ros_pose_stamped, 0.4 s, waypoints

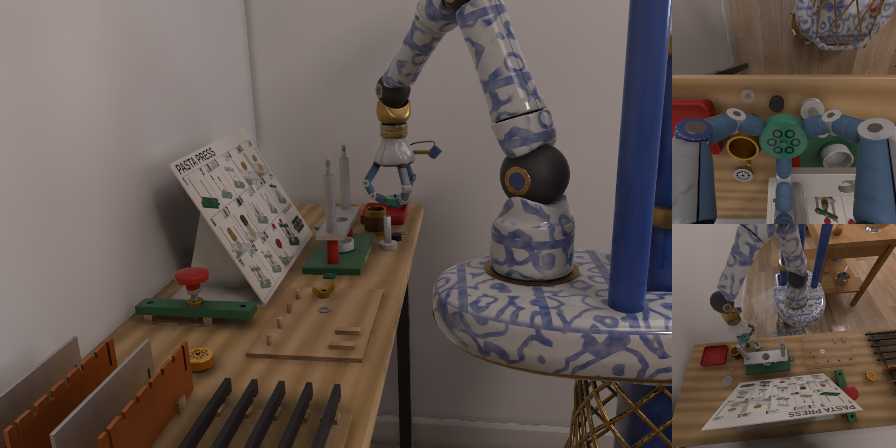R 319 -311 893, 1 0 -100, 53 85 0, 42, tips 0 -29 133, 25 14 132, -25 14 132. Base. Camera 207 1108 1273, 17 -94 -29, -99 -16 -5
pose: {position: {x: 0.3194, y: -0.3108, z: 0.8928}, orientation: {x: 0.275, y: 0.961, z: 0.001, w: 0.005}}
gripper: {position: 0.0417}
thumb: {thumb_x: 0.0000, thumb_y: -0.0292, thumb_z: 0.1331}
index: {index_x: 0.0249, index_y: 0.0145, index_z: 0.1325}
middle: {middle_x: -0.0248, middle_y: 0.0141, middle_z: 0.1321}
base: {forward: 0.0000, left: 0.0000, turn_left: 0.000}

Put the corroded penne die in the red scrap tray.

pose: {position: {x: 0.3490, y: -0.4719, z: 0.8775}, orientation: {x: 0.275, y: 0.961, z: -0.002, w: 0.004}}
gripper: {position: 0.0269}
thumb: {thumb_x: 0.0000, thumb_y: -0.0188, thumb_z: 0.1286}
index: {index_x: 0.0118, index_y: 0.0065, index_z: 0.1255}
middle: {middle_x: -0.0110, middle_y: 0.0069, middle_z: 0.1244}
base: {forward: -0.0001, left: 0.0001, turn_left: 0.000}
